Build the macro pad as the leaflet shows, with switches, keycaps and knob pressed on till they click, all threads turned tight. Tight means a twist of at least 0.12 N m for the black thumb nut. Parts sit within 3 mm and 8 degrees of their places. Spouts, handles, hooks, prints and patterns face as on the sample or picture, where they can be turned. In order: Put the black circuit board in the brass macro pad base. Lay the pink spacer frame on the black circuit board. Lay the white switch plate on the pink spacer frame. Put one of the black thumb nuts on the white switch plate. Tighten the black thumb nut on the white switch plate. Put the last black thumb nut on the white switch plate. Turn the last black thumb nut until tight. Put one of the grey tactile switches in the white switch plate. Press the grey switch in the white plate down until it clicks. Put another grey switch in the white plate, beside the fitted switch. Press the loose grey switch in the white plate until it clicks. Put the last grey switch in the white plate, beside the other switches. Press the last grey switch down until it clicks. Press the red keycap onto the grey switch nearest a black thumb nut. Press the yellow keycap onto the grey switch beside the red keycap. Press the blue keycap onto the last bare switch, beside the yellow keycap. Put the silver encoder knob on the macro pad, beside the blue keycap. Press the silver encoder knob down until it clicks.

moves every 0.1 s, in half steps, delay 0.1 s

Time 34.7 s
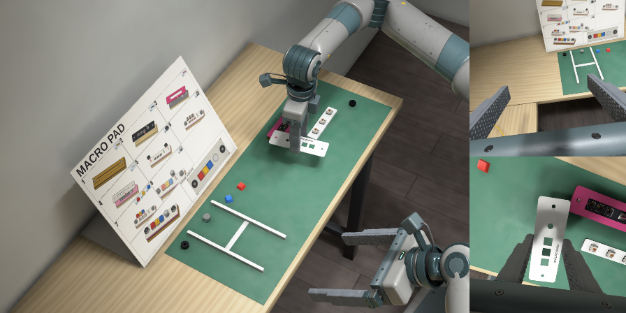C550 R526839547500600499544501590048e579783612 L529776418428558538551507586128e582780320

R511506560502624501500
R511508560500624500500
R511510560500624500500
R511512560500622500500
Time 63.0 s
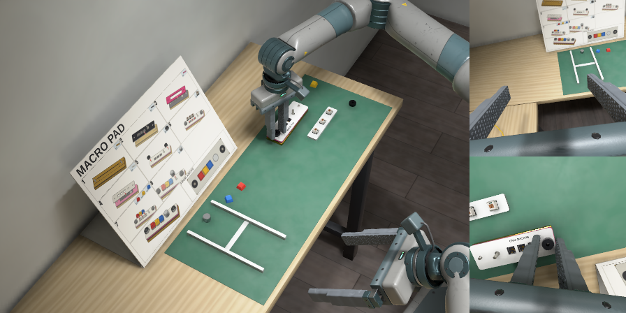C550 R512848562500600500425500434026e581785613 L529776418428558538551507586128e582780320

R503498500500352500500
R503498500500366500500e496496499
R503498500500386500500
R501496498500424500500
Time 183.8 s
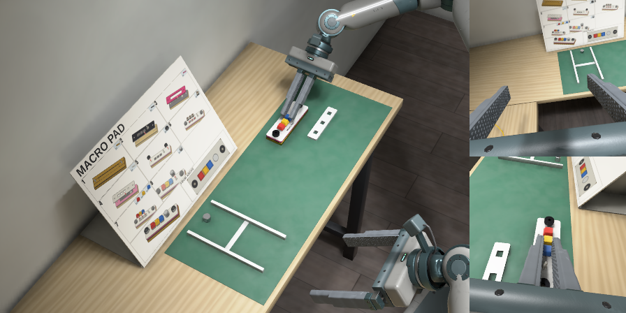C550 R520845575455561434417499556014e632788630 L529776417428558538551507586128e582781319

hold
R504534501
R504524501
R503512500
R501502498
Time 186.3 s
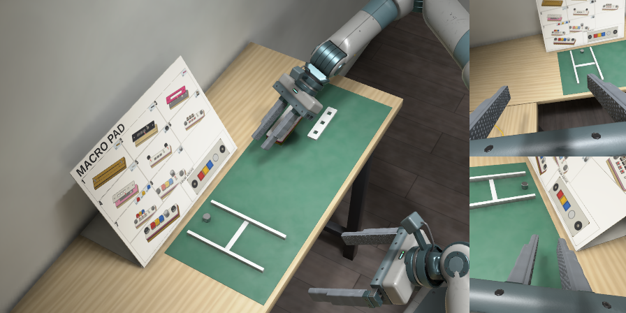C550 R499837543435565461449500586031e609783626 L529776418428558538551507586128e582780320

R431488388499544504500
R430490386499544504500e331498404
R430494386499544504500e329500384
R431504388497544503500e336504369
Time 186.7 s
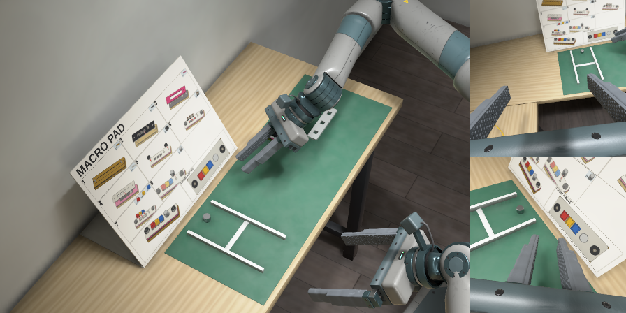C550 R488836525427565477470500595031e583783615 L529776418428558538551507586128e582780320

R433512389499542502500
R439522397499540502500
R448524406500536503500e386510361
R461524430500528503500e417504389
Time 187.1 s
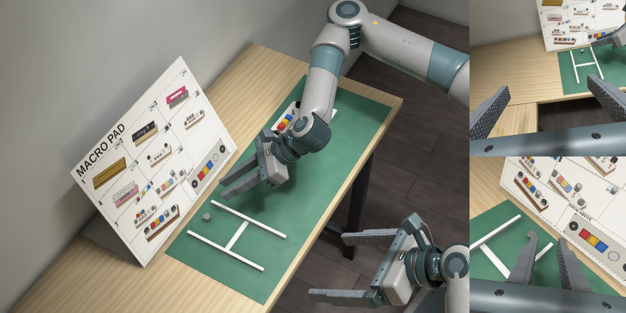C550 R477839507423564494493500600031e558784594 L529776417428558538551507586128e582780320

R475518451502518501500
R487508474500510500500
hold
R500500497
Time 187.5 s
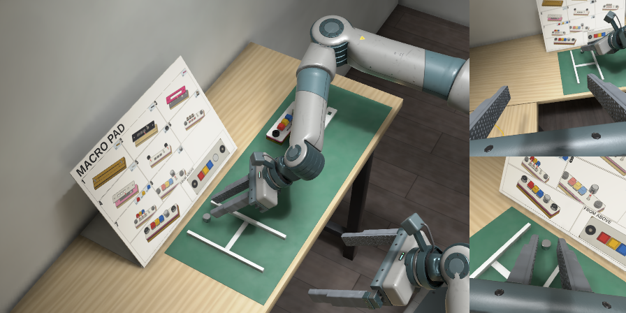C550 R472842500423564503503500600031e547784579 L529776417428558538551507586128e582780319

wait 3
R502498501
R500498503
R502498504
hold
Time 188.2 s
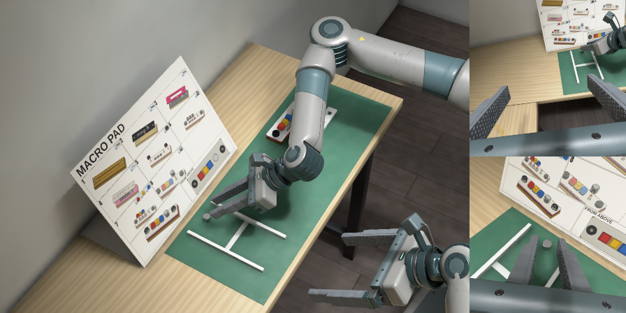C550 R472842499423564503504500600031e547784578 L529776417428558538551507586128e582780319

hold
hold
R497506500
R492516501
R482530501
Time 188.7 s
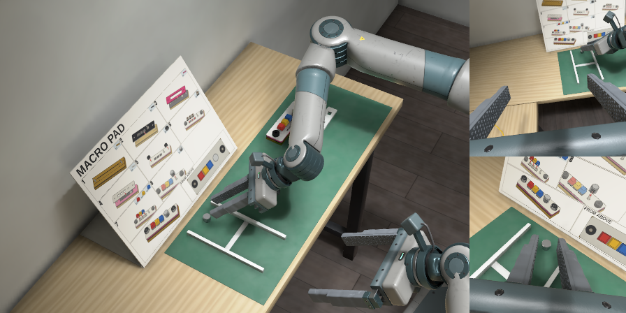C550 R472842500423564503504500600031e547784578 L529776417428558538551507586128e582780319

R473542501
R475544503
R477540502
R486530501
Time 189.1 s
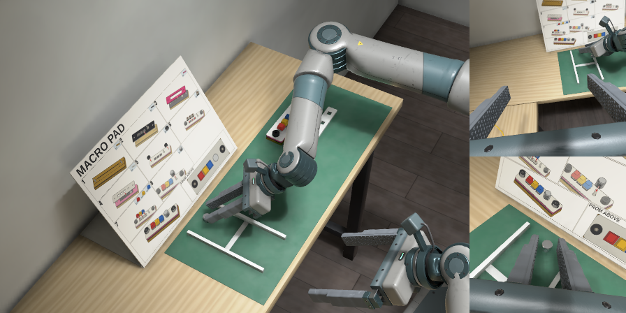C550 R468848500423564503504500600031e546788577 L529776417428558538551507586128e582780319

R490522502
R494512501500500503500
hold
hold
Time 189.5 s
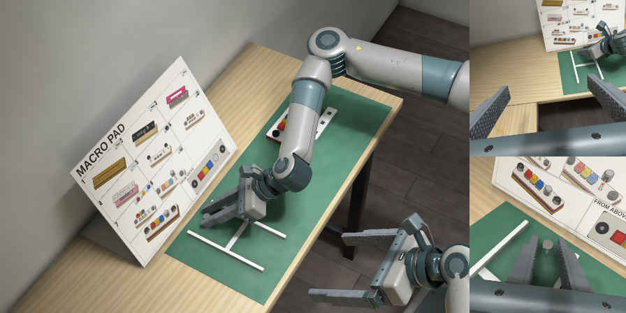C550 R466852500423563503504500600031e546791576 L529776417428558538551507586128e582780319

hold
hold
R499504502500500500469
hold
hold
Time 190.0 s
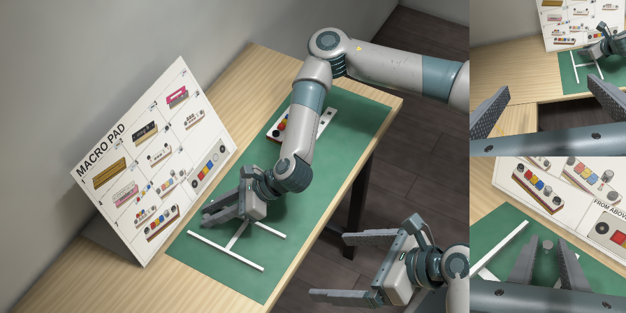C550 R466852500422563503504500600020e546791576 L529776417428558538551507586128e582780319

hold
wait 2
R502492501500500497500e498490499
R502476501e499478502
R502444501e499460502
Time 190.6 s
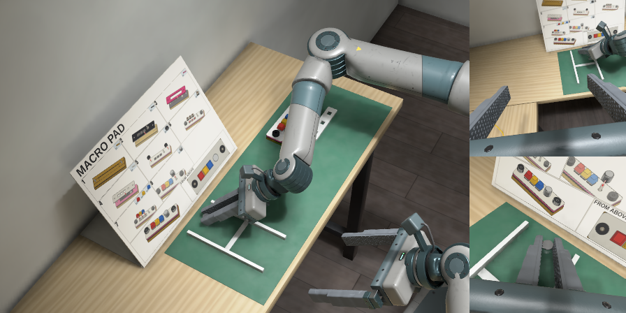C550 R466852500422563503504500600018e546791576 L529776417428558538551507586128e582780319

R506416505500498500500e505448509
R521406528500492500500
R538420551500482500500
R555448581500472500500
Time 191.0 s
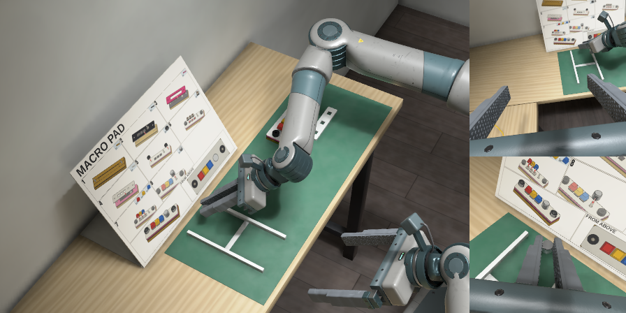C550 R466842501423563502502500600018e547784578 L529776417428558538551507586128e582780319

R569476599500464500500
R577492611500460500500e636498646
R583500614500458500500e653500642
R583502614500458500500e663502629
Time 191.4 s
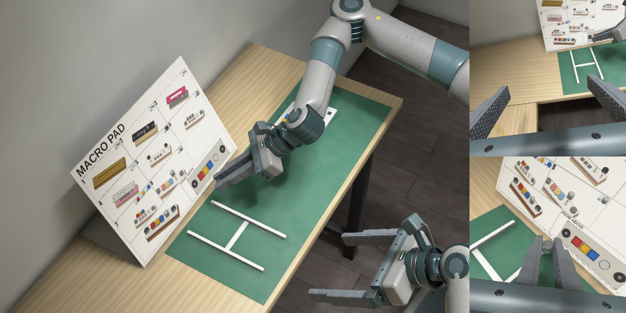C550 R476836515424563489485500599018e563781599 L529776417428558538551507586128e582780319

R583504614500458500500e668504613
R581504612498458499500e668504595
R581504610498458499500
R576502603497460500500
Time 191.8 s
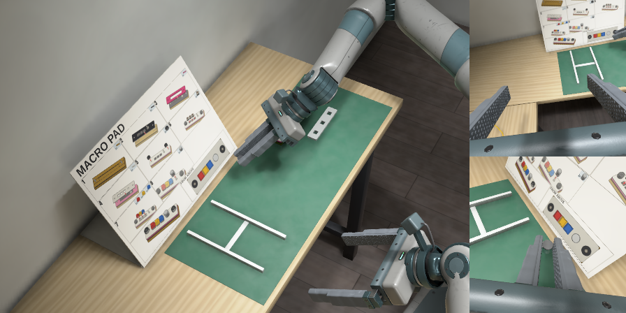C550 R489837534429564471462499593018e590781619 L529776418428558538551507586128e582780319

R571502596499464502500
R568502591499466502500
R566500590502466501500
R568500591502466501500
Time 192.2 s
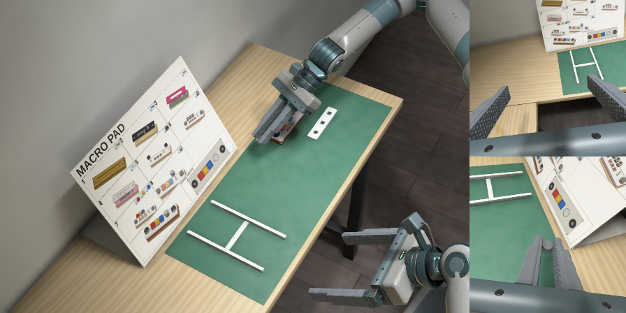C550 R501838550436564456444500583018e614784628 L529776418428558538551507586128e582780320

R574500596500464500500
R579502603500460500500
R582504602499460502500
R577506596499462502500
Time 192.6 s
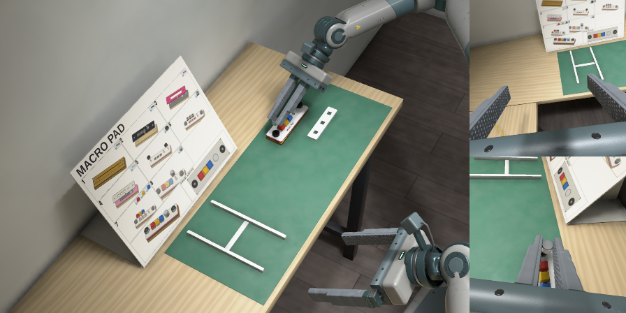C550 R512839566446564445429500571018e629787630 L529776418428558538551507586128e582780320

R559514571499470502500
R537522543
R519520518500490500500
hold
